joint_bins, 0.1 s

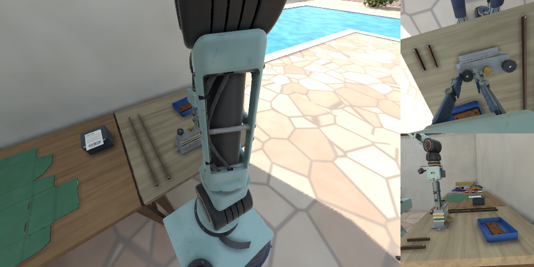R joints 6 11 -21 118 5 52 150, 387 -161 145, 0 0 -100, -2 100 0, 32. Torso joints 293. Camera -15 94 624, 54 -34 -77, -54 -84 0

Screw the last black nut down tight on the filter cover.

129 128 130 128 128 128 116 80 128
